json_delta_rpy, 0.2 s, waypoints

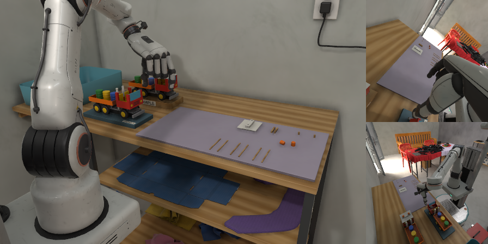R 590 133 154, 1 -3 -100, -2 -100 3, 72, tips 22 1 179, 21 126 178, 9 62 105, -14 57 93, -31 56 85. Base. Camera -258 -545 465, 76 51 -40, 55 -84 -3

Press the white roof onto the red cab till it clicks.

{"arm": {"position": {"x": 14.6, "y": -50.9, "z": -13.0}, "rotation": {"roll": 0.4, "pitch": -0.2, "yaw": 0.5}, "grip": 0.49, "thumb": {"thumb_x": 0.0, "thumb_y": 2.0, "thumb_z": -2.0}, "index": {"index_x": 0.0, "index_y": -11.0, "index_z": 0.0}, "middle": {"middle_x": -0.2, "middle_y": 0.0, "middle_z": -0.3}, "ring": {"ring_x": 0.0, "ring_y": 0.1, "ring_z": 0.2}, "little": {"little_x": 0.2, "little_y": 0.0, "little_z": 0.0}}, "base": {"forward": 0.0, "left": -0.1, "turn_left": 0.0}}
